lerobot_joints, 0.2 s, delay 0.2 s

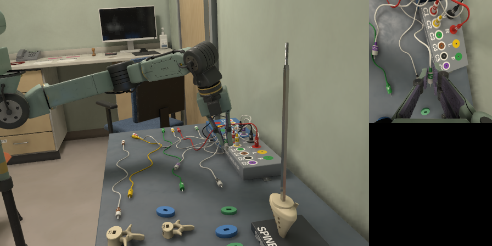R joints -18 98 80 76 -79 -99 47, 848 -184 878, 26 11 -96, 94 -26 23, 11. Torso joints 566. Base. Camera 608 -1082 1221, 13 94 -30, 99 -16 -6
{"j1.pos": -18.0, "j2.pos": 97.6, "j3.pos": 79.9, "j4.pos": 76.5, "j5.pos": -78.7, "j6.pos": -98.7, "j7.pos": 47.4, "grip.pos": 9, "t1.pos": 566.5, "forward.pos": 0.0, "left.pos": 0.0, "turn_left.pos": 0.0}

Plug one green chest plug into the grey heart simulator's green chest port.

{"j1.pos": -23.7, "j2.pos": 100.5, "j3.pos": 82.8, "j4.pos": 83.5, "j5.pos": -69.9, "j6.pos": -95.0, "j7.pos": 56.8, "grip.pos": 0, "t1.pos": 566.4, "forward.pos": 0.0, "left.pos": 0.0, "turn_left.pos": 0.0}
